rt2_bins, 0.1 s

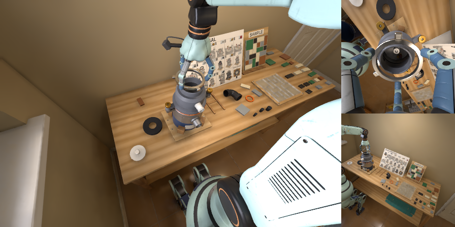R 362 -52 306, 1 1 -100, 51 -86 -1, 107, tips 0 -63 147, 52 30 147, -53 30 147. Base. Camera 42 180 637, 50 -23 -83, -42 -91 0

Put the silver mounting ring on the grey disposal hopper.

0 127 127 127 128 128 127 90 128 128 128 128 128 128 128 128 128 128 128 128
